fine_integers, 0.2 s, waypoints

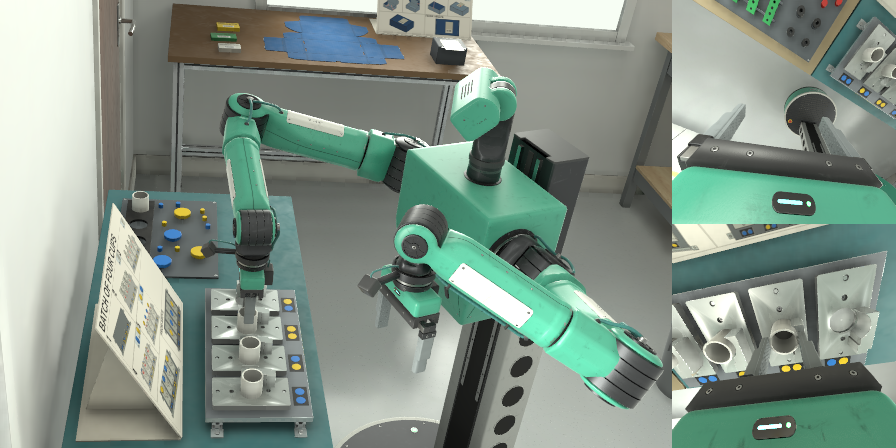R 536 -78 84, 0 0 -100, -33 -94 0, 41. L 474 381 336, 0 0 -100, 0 -100 0, 110. Camera 1174 1302 1228, -44 -74 -51, -89 45 12
53641,-7832,8378,30962,-5299,-54,4088,47414,38079,33621,31414,12,-25,11000

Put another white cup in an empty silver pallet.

53627,-7892,8399,30952,-5301,-58,5388,47423,38041,33630,31425,10,-9,11000
